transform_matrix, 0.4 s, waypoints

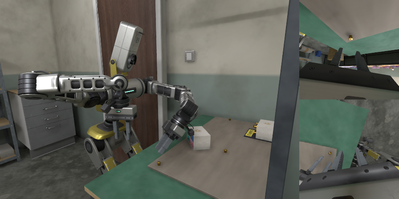R 349 -270 154, 0 0 -100, -89 -45 0, 36. L 443 -157 79, -33 -57 -75, 77 -62 14, 40. Base. Camera 844 -687 434, -63 75 -21, 77 64 -3
right matrix: 0.447 -0.895 -0.001 0.349 -0.895 -0.447 -0.001 -0.270 0.000 0.001 -1.000 0.154; gripper: 0.036
left matrix: 0.547 0.771 -0.326 0.443 0.537 -0.622 -0.570 -0.157 -0.642 0.137 -0.754 0.079; gripper: 0.040
base: 0.000 0.000 0.000

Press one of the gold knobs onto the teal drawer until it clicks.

right matrix: 0.447 -0.895 -0.001 0.349 -0.895 -0.447 0.000 -0.270 0.000 0.001 -1.000 0.154
left matrix: 0.359 0.864 -0.353 0.444 0.609 -0.503 -0.613 -0.164 -0.708 0.005 -0.707 0.070
